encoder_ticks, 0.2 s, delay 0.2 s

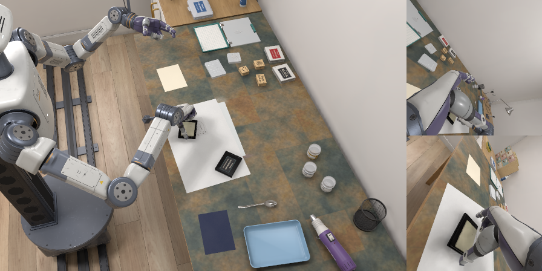R joints 55 30 -60 92 56 -59 -25, 620 -61 33, 32 -12 -94, 34 94 0, 72, tips 15 -12 123, 15 106 124, 6 43 74, -10 40 66, -21 39 60. L joints 22 31 5 110 84 -55 76, 583 201 297, 16 -97 17, -95 -10 28, 96, tips 15 12 123, 23 -106 124, 6 -106 125, -10 -40 66, -21 -39 60. Torso joints 590. Base. Camera 432 -1027 1321, 15 57 -81, 97 -26 -1
2676,2386,1361,3094,2681,1374,1767,72,15,-12,123,15,106,124,6,43,74,-10,40,66,-21,39,60,2304,2401,2100,3297,3004,1423,2910,96,15,12,123,23,-106,124,6,-106,125,-10,-40,66,-21,-39,60,590,0,0,2048

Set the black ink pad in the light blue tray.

2666,2385,1358,3087,2675,1387,1763,72,15,-12,123,16,106,124,6,43,74,-10,40,66,-21,39,60,2304,2401,2100,3298,3004,1423,2910,96,15,12,123,23,-106,124,6,-106,125,-10,-40,66,-21,-39,60,590,0,0,2048
